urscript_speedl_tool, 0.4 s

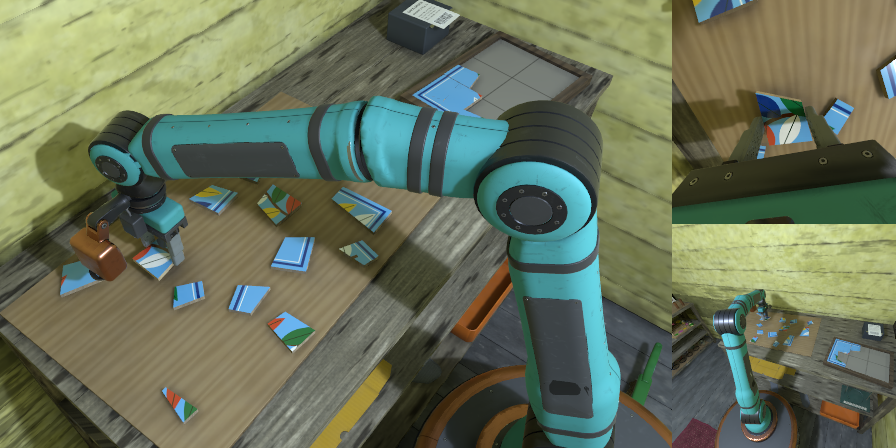R -288 807 639, 0 100 0, 83 0 -56, 58. Camera 856, 0 76 65, 100 0 0

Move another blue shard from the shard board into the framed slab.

speedl(in_tool([0.154, 0.067, -0.051, 0.00, 0.00, 0.39]), a=5)
rq_move(131)
